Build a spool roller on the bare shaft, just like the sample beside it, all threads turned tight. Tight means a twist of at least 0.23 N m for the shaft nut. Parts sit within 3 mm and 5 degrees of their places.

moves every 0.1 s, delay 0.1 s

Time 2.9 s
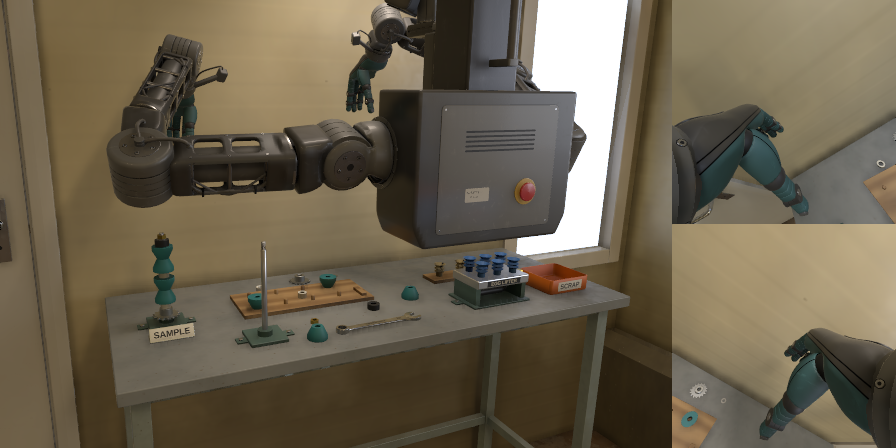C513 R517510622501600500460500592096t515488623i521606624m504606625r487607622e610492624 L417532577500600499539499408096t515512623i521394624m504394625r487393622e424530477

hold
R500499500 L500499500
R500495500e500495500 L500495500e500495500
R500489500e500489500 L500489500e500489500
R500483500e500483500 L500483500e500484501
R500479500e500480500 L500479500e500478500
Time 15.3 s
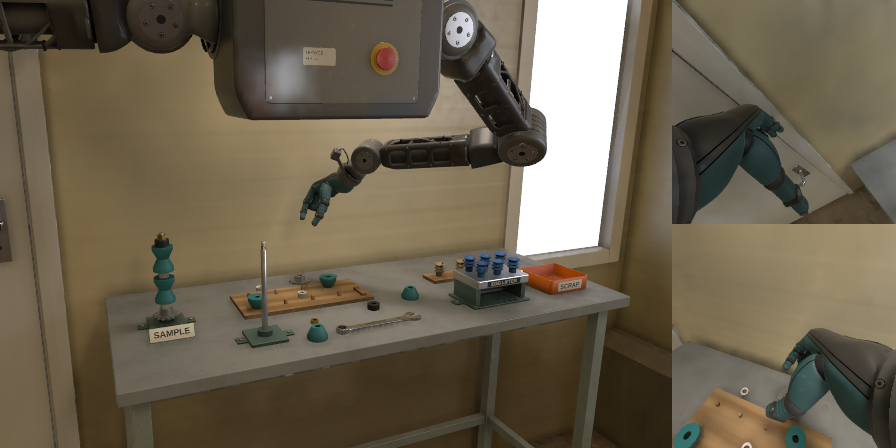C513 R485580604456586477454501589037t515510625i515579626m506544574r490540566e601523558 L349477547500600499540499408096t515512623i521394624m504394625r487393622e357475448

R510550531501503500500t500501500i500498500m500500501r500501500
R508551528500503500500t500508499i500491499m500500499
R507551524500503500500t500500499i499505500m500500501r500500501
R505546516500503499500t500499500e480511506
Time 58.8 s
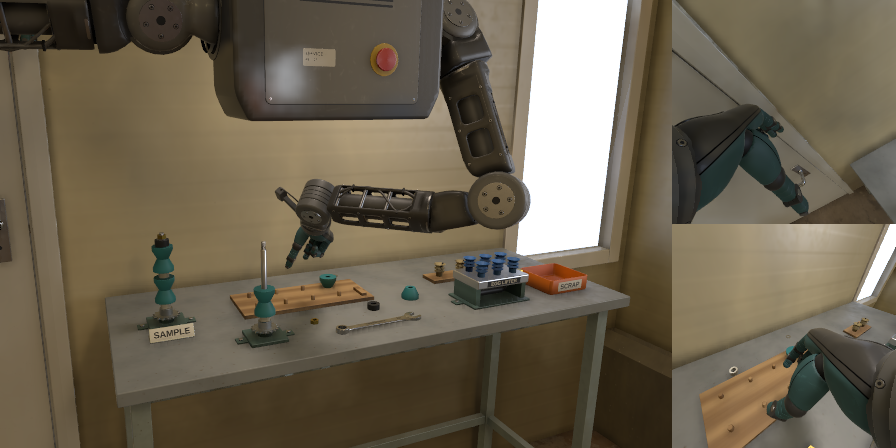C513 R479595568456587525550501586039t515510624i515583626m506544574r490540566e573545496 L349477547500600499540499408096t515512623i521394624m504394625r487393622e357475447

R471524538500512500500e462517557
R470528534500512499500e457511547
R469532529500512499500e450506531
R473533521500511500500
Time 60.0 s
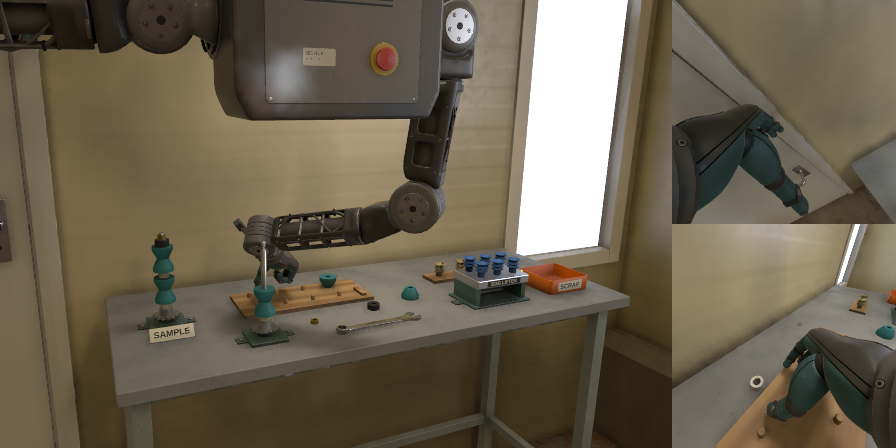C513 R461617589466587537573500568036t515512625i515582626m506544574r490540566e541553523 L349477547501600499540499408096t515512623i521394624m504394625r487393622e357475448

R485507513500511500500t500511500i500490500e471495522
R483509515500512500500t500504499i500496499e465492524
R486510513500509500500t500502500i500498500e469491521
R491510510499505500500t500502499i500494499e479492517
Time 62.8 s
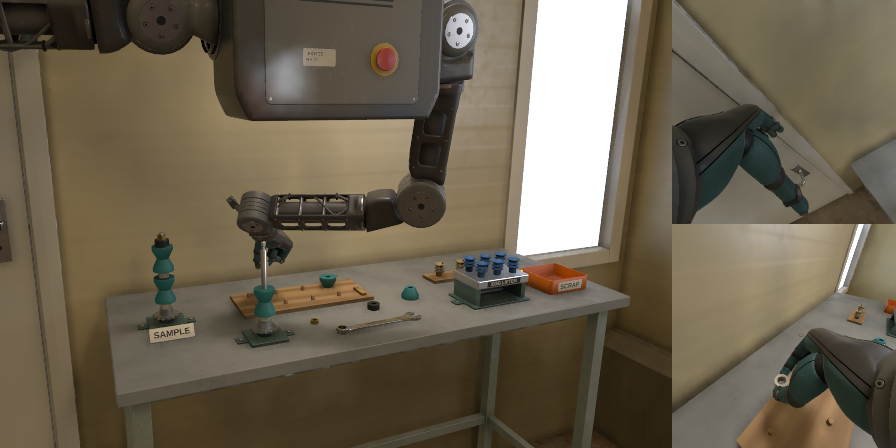C513 R458601585464587535569500572008t515532624i515564625m507544566r490540559e545552535 L349477547501600499540499408096t515512623i521394624m504394625r487393622e357475447

R517468455500484500500t502514495i502486495
R518470453500484500500t502516495i502484495m500501498r500501499
R518472452500484500500r500501499
R517474451500484500500
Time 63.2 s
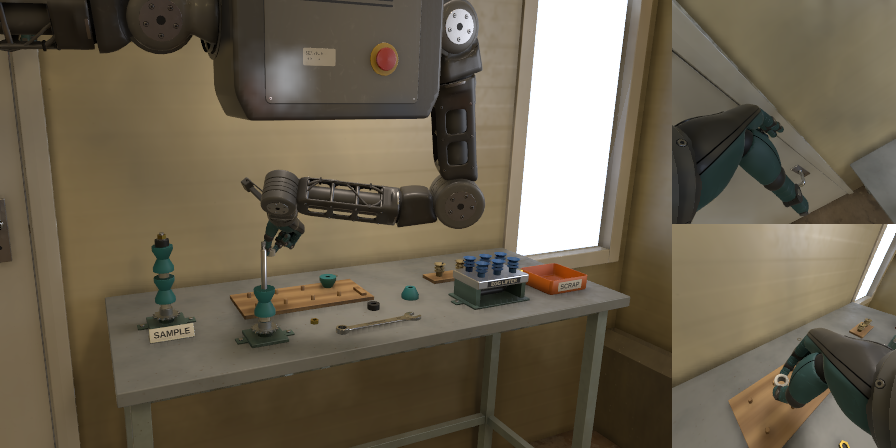C513 R465588566457586526551500586007t516532624i515563625m507545563r490542557e562551531 L349477547501600499540499408096t515512623i521394624m504394625r487393622e357475448

R515475451500484500500r500501499
R515475451500485500500
R514475450500485500500e523493495
R512475450500484500500e519494497
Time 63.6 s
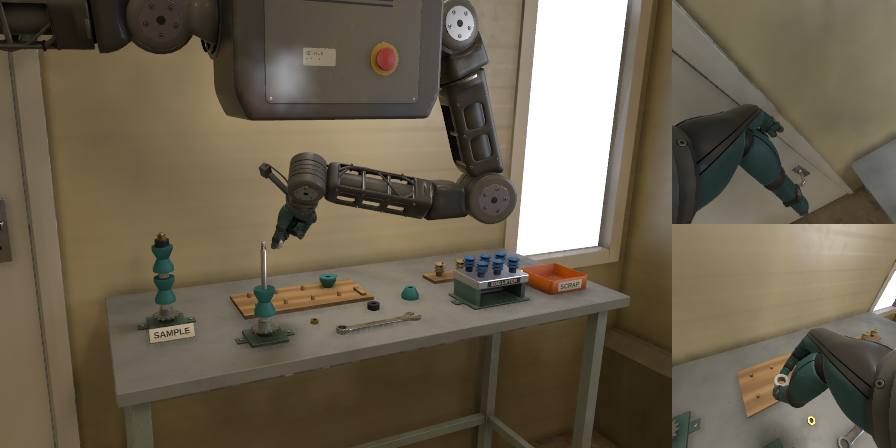C513 R471577546452587516532500595007t516532624i515563625m507545563r490543556e575548527 L349477547501600499540499408096t515512623i521394624m504394625r487393622e357475448

R506476457500485500500e511496497
R499478467500488500500e502499495
R495484479500492500500
R496492491t502510497i502489497
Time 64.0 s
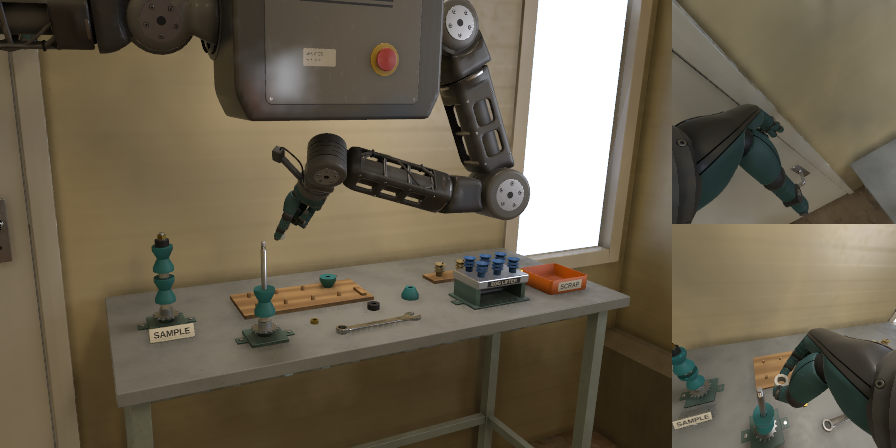C513 R473568529450587507513500599007t516532624i515563625m507545563r490543556e580547526 L349477547500600499540499408096t515512623i521394624m504394625r487393622e357475447

Rt502506498i501494498
hold
Rt500506498r500500501
R494501500m500500501
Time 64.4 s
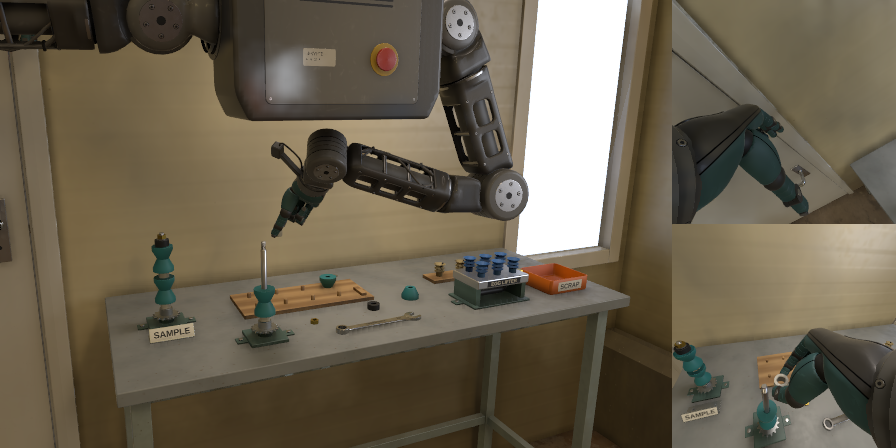C513 R473567528450587506511500599008t517532624i515564625m507545563r490543556e579547525 L349477547500600499540499408096t515512623i521394624m504394625r487393622e357475447

R484503500
R479506500
R484509500
R493512500
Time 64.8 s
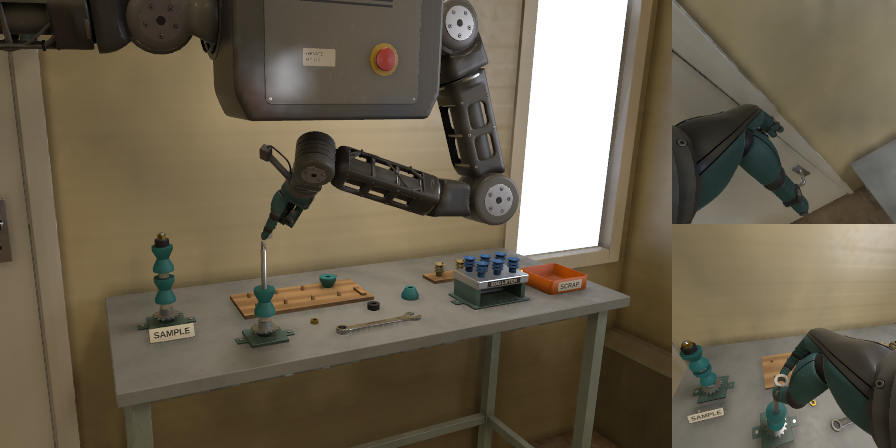C513 R466568528450587506511500599008t516531624i515564625m507545564r490543557e574549524 L349477547500600499540499408096t515512623i521394624m504394625r487393622e357475447

R498514500
R500515500e502499504
R500516500e502499505
R500522500
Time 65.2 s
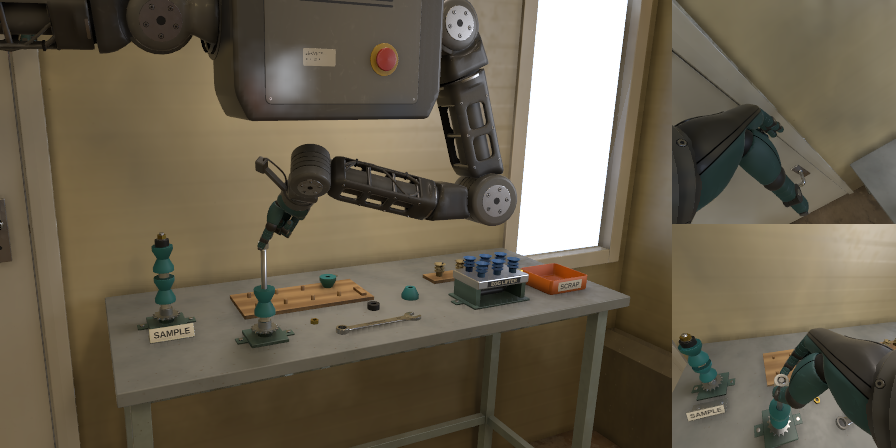C513 R465574528450587506511500599008t516531624i515564625m507545564r490543557e573549524 L349477547500600499540499408096t515512623i521394624m504394625r487393622e357475447

R500531500
R501537500
R501538500e501500503
R500531500
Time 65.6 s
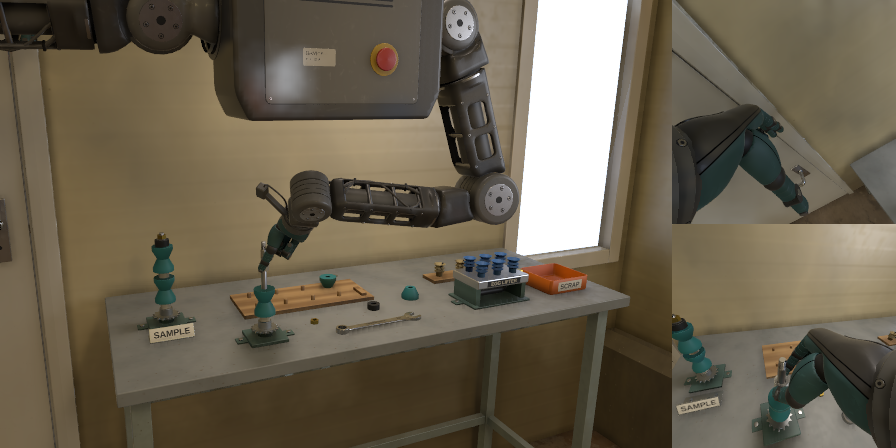C513 R466587528450587506511500599008t516531624i515564625m507545564r490543557e575549524 L349477547500600499540499408096t515512623i521394624m504394625r487393622e357475447

R500521501
R500511500
R501505500
R500501500
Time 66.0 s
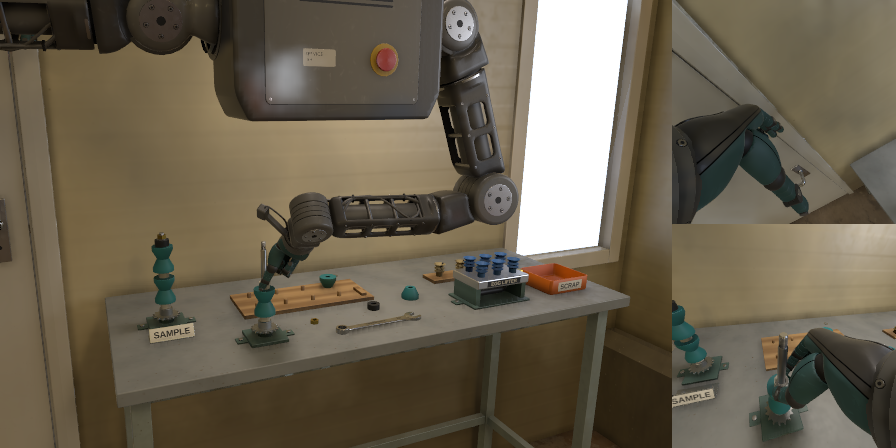C513 R465595528450586506511500599008t516531624i515564625m507545564r490543557e574549525 L349477547500600499540499408096t515512623i521394624m504394625r487393622e357475447

Rt501509498i501492498
Rt501510498i501490498m500500499
Rt501505499i501495499
Rt500499500i500500499m500500501
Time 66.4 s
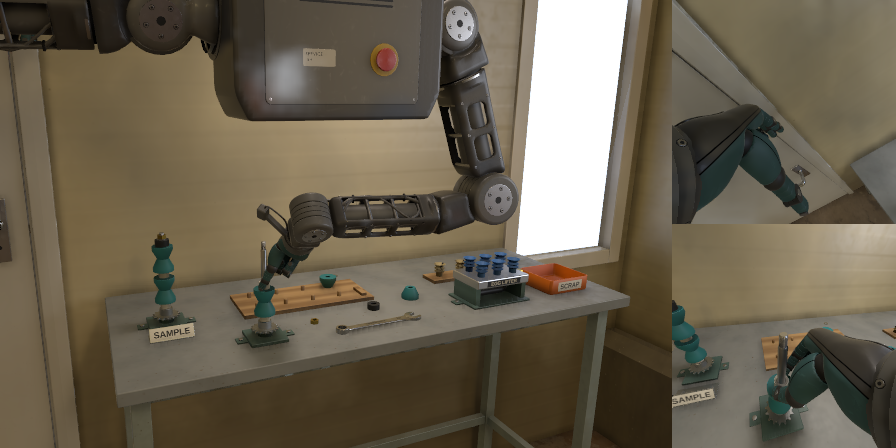C513 R465595528450586506511500599008t516532624i515563625m507545563r490543557e574549525 L349477547500600499540499408096t515512623i521394624m504394625r487393622e357475447

Rt500497500i500502500m500500501
Rt499496500i500504500
Rt499488500i500511501m500499502r500499502
Rt498475500i500524500m500499505r500499505
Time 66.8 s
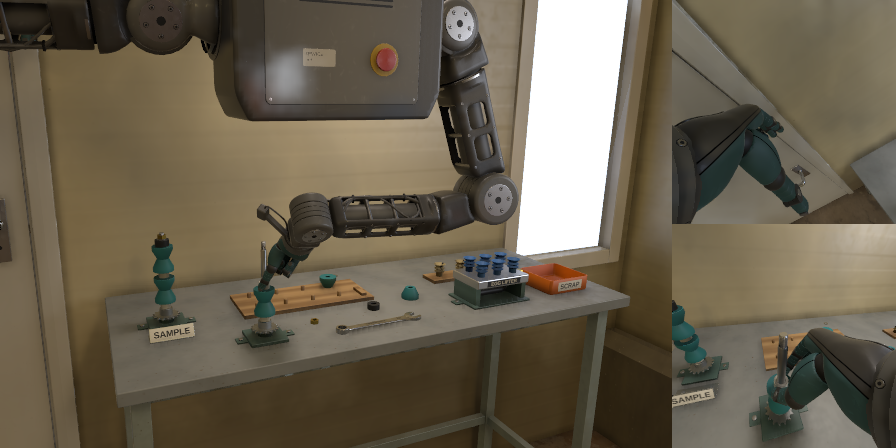C513 R466595528450587506511500599012t517529624i516566625m507545564r490543557e574549525 L349477547500600499540499408096t515512623i521394624m504394625r487393622e357475447

Rt498473499i500526499m500499507r500498506
Rt499487500i500512500m499499507r500498506
Rt500499500i499500500m499500505r500499505
hold
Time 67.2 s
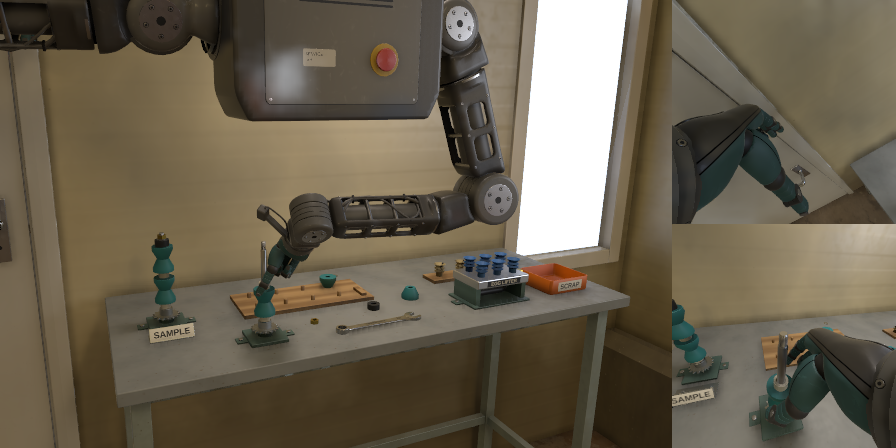C513 R466595528450587506511500599047t515505624i515590625m506543572r490540563e574549525 L349477547500600499540499408096t515512623i521394624m504394625r487393622e357475447

Ri500497500m500500502
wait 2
R501500500
R508498501500502500500
R519496503500507500500
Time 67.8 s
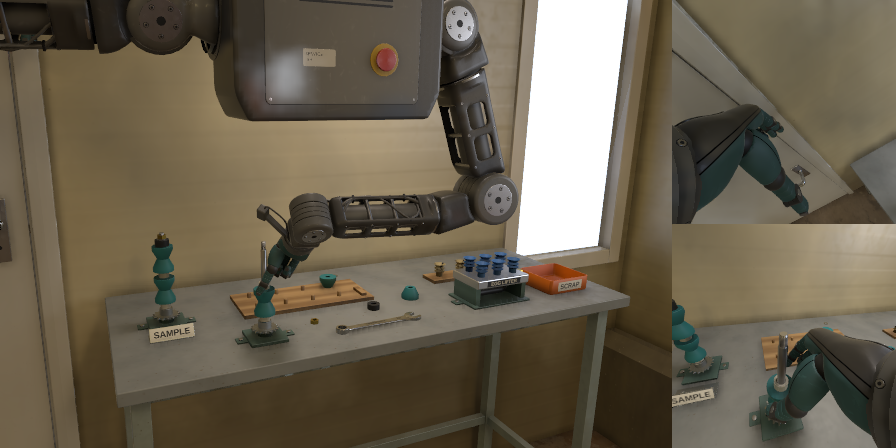C513 R466595528450587506511500599042t515508624i515586625m506543574r490541566e575549525 L349477547500600499540499408096t515512623i521394624m504394625r487393622e357475447

R533495507500512500500
R543497514500516500500e526489498
R549500520500518500500e529486502
R549503524501519500500e528485502
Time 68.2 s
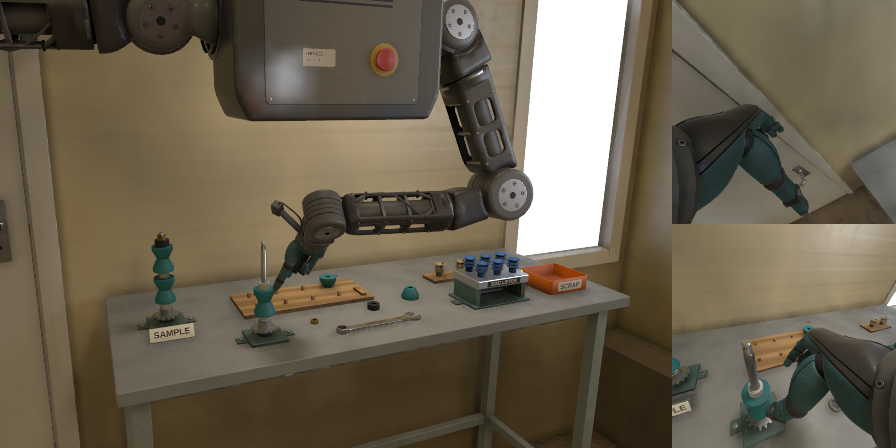C513 R477593531452587512526500597042t515508624i515586625m506543574r490541566e582546523 L349477547501600499540499408096t515512623i521394624m504394625r487393622e357475447

R548505525501519500500e526485501
R547507526500519500500e524485502
R546508528500519500500e522485503
R546509528500519499500e520486504
